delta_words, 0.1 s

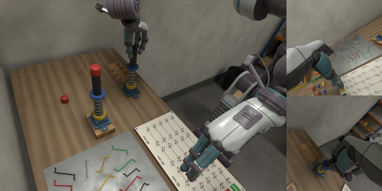R 7 415 695, 0 100 0, 53 0 85, 30, tips 21 32 153, 34 83 154, 9 83 154. L 203 389 221, 0 100 0, 84 0 55, 119, tips 21 13 152, 30 -130 154, 6 -130 154. Base. Camera 644, 8 69 72, 99 -11 0

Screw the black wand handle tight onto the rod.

R near 1 cw 3 close 7t500505500i500496500m500496500 L right 0 B500500500
